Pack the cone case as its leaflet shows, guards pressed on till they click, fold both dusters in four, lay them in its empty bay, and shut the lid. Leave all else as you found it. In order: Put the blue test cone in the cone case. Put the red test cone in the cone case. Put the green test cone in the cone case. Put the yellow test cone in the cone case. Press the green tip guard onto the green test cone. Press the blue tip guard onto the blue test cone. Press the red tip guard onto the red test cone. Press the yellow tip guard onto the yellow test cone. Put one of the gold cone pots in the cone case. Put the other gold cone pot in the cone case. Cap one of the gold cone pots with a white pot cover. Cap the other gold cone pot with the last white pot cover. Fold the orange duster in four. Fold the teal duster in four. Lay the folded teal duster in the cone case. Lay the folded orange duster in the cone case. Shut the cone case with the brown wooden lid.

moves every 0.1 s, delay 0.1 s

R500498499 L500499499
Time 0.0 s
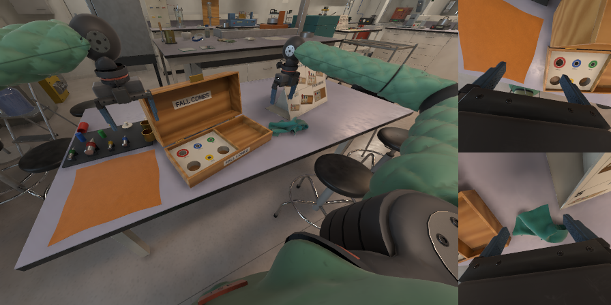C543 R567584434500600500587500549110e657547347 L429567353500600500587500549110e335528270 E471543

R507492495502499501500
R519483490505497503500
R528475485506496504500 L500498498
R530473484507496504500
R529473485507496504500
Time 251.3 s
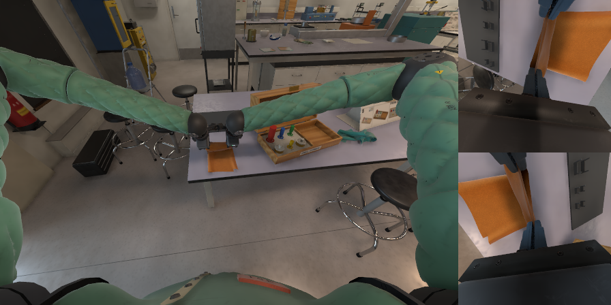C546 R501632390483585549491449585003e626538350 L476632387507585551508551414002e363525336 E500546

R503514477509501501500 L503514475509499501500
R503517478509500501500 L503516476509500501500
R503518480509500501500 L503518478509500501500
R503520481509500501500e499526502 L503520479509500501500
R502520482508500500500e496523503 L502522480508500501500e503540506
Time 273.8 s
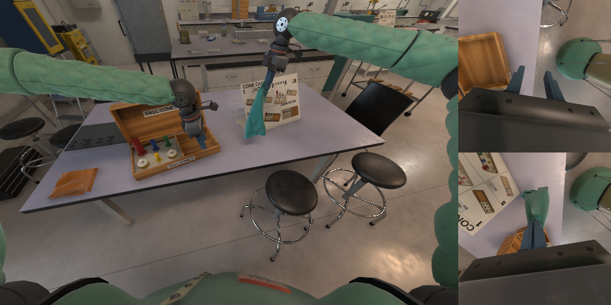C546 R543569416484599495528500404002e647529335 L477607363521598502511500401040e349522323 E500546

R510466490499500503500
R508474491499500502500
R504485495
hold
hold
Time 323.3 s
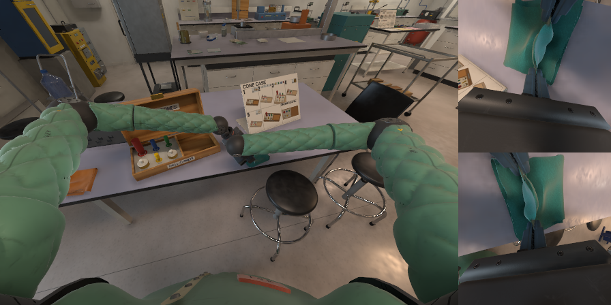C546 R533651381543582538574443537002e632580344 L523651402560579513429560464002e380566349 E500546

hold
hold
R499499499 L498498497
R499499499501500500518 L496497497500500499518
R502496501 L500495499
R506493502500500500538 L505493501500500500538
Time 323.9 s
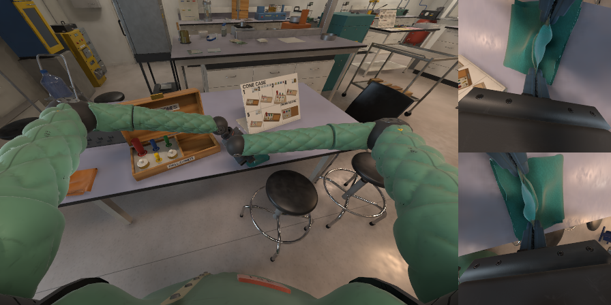C546 R533651381543581539574443537002e632580344 L522650402561578512429561464002e379566348 E500546

R509492503 L508491502
R508492502 L507491502
R501490499 L500490500
R492488494e491488508 L491488497
R487487491e486478513 L485487495
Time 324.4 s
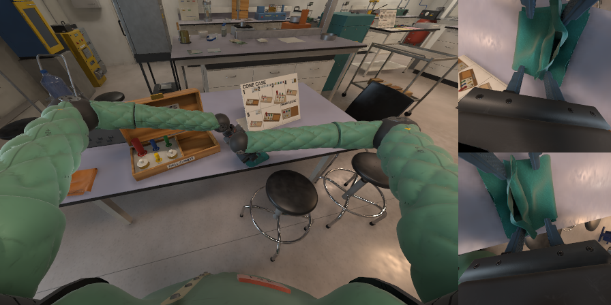C546 R536647382543582539574444537040e633576344 L524646403561579512429560464040e378564348 E500546

R487486491e485473514 L485487494
R492492493e490483509 L490492496
Re494496504 L497496498
R501499500
hold
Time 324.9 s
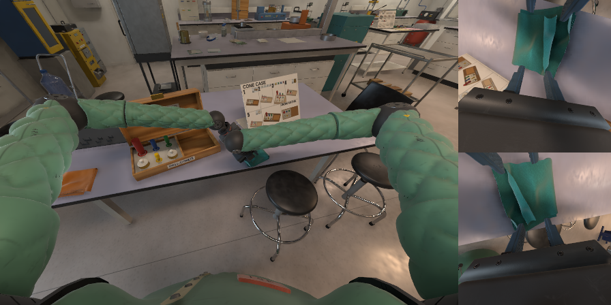C546 R532643379543581539574443537040e630568348 L520643401561578512429561464040e375562347 E500546

hold
hold
hold
R500496499499500501500 L495489497498497503500
R500493500498500503500 L489478495496494506500
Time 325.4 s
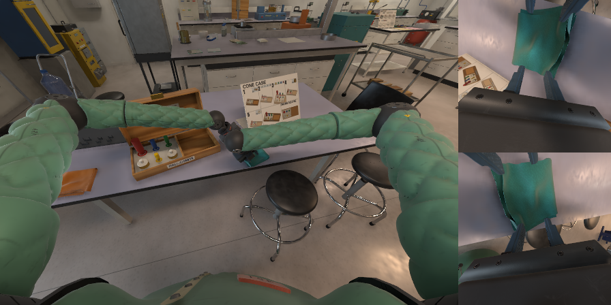C546 R532643379543582539574444537040e630568348 L519643401560579512429560464040e375561347 E500546

R500491500497501504500e503501497 L483465493494491509500e498469500
R500491500497501504500e506499497 L478461490492490511500e497463499
R501490501496500505500 L470462487491488511500e493463495
R501488502496500506500 L463468483491487511500
R501488503495500506500 L457473481491487511500
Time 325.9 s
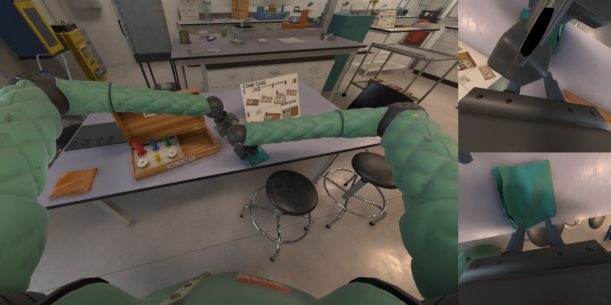C546 R532639380537587533578452540040e635566345 L508626397545589511429543445040e369542343 E500546

R501489503495500505500 L453476480492487510500e478478483
R502491504495500505500 L451479479492487510500e477478481
R503492504495500506503 L451480478492487509500e478480480
R503494505495500506500 L452482478492487509500
R504495507496500506504 L452482478493487509500
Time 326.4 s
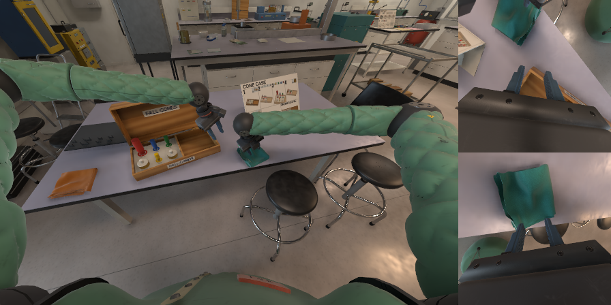C546 R533635382528593525582463543043e640565342 L484615387528596507439523424040e356530332 E500546

R505496508495500506500 L450483478493487509500
R506497507495500505503 L451484479493488508500e477491476
R505498508495500505500 L450486481494488507500e477491474
R506499509495500506500 L449487481495488506503e475496471
R506500509495500506500 L447490482495489505500e473500468
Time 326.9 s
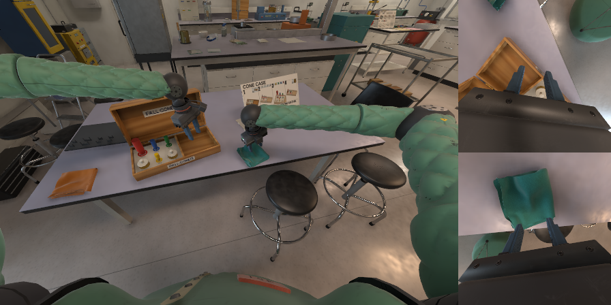C546 R536634387519597516585476546047e645566338 L459607377514599501456507411040e341526315 E500546

R506499508496500506504 L449492483496489505504
R506499509496500506500 L448493485497489504500
R507499509495499506500 L449496485498490503500
R507501510495499505500 L448497486499490502500e474511461
R507501510495500505504 L448498487500490501504e477509460
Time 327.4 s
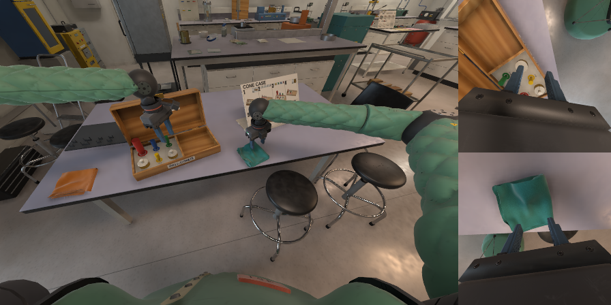C546 R539634392508599508587489548051e649568335 L433604369508600498473500404044e326529294 E500546

R507503510495500505500 L448498488500490501500
R507504509496500505500 L449499488500490501500
R506506508497500504500 L449499488500490502500
R505507506498500503500 L449499488500491501504
R504509504 L448499488500491501500e487515462
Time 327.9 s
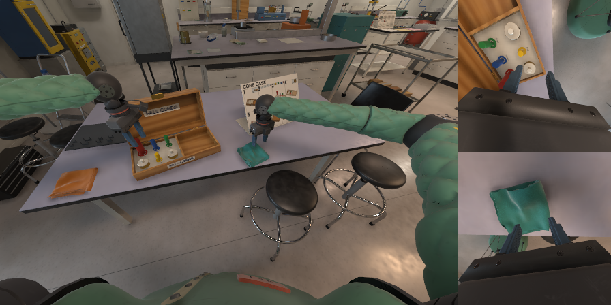C546 R542637397501600500587499549055e651570334 L406604363507600500491500400052e314538270 E500546

R504509503 L447501489500491501500e489513463
R503505501 L449502490500491502500
L449504491500492502503
L449507493500493501500
L449510495500493501500
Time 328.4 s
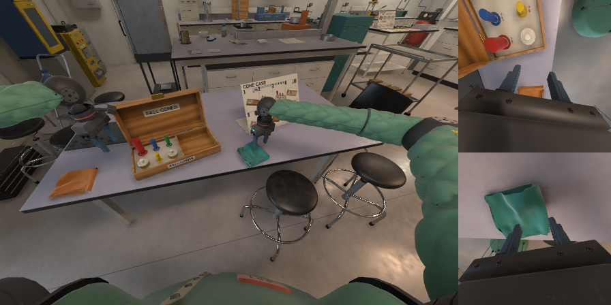C546 R543640399500600500587500549055e651572334 L379606358506600501506500400055e309547248 E500546

L450513496499494502500
L452514498500495502500
L452518500500496502500
L452519502500497502500
L452521503500497502500
